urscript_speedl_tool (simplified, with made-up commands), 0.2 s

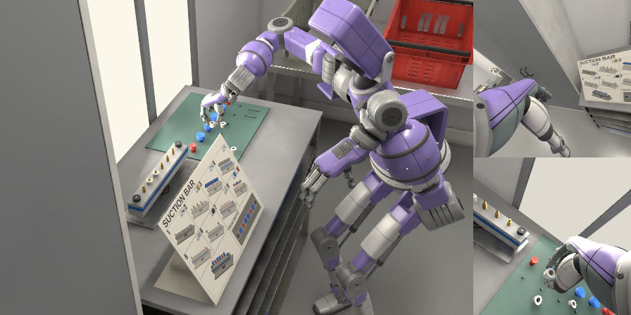R -89 1120 1628, 0 100 0, -94 0 33, 12, tips 15 33 124, 24 62 125, 6 59 125, -10 42 57. L 200 812 913, 0 100 0, 93 0 36, 96, tips 15 12 123, 21 -106 124, 4 -106 125, -13 -107 122. Base. Camera 2033, 0 62 79, 100 0 0

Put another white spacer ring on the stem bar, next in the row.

right: speedl(in_tool([0.219, 0.076, -0.020, 0.00, 0.00, 0.00]), a=5)
right: rq_move(255)
right: set_thumb([0.000, 0.000, 0.000])
right: set_index([0.000, 0.000, 0.000])
right: set_middle([0.000, 0.000, 0.000])
right: set_ring([0.000, 0.000, 0.000])
left: speedl(in_tool([0.000, 0.000, 0.000, 0.00, 0.00, 0.00]), a=5)
left: rq_move(0)
left: set_thumb([0.000, 0.000, 0.000])
left: set_index([0.000, 0.000, 0.000])
left: set_middle([0.000, 0.000, 0.000])
left: set_ring([0.000, 0.000, 0.000])
set_base([0.000, 0.000, 0.00])
